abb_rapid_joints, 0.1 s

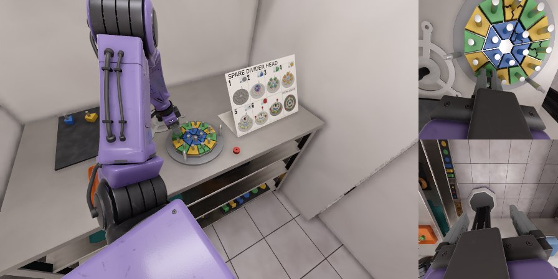R joints 151 45 66 107 -3 -123 99, 388 -170 385, 0 0 -100, 0 -100 0, 94. L joints 154 28 -54 110 43 -39 -89, 323 585 78, 21 -4 -98, -23 -97 -1, 12. Torso joints 734. Base. Head 52 48. Camera 99 62 629, 41 53 -74, 79 -62 0
T_ROB_R: MoveAbsJ [150.6,45.0,65.6,107.2,-2.6,-123.1,99.2], vmax, fine, tool0;
T_ROB_R: g_MoveTo 94.0;
T_ROB_L: MoveAbsJ [154.0,27.5,-53.8,109.9,43.4,-39.0,-89.4], vmax, fine, tool0;
T_ROB_L: g_MoveTo 11.7;
Set_torso [734.4];
Set_base [0.0,0.0,0.0];
Set_head [51.9,48.0];

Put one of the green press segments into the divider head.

T_ROB_L: MoveAbsJ [153.6,28.4,-53.4,109.7,43.2,-38.0,-90.0], vmax, fine, tool0;
T_ROB_L: g_MoveTo 0.0;
Set_base [0.0,-0.1,0.0];
